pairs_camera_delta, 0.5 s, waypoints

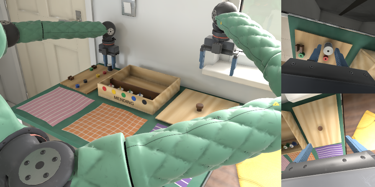R 294 -96 1055, 0 87 50, 84 27 -47, 110. L -177 -163 1558, -1 87 50, 84 27 -47, 44. Base. Camera 671, 0 -87 -50

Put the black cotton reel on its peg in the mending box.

R: position x=+0 y=+0 z=+0 | L: position x=+0 y=+4 z=+2 rotation rx=+0.1 ry=+0.0 rz=+0.0 | base forward=+0 left=+0 turn_left=+0.0
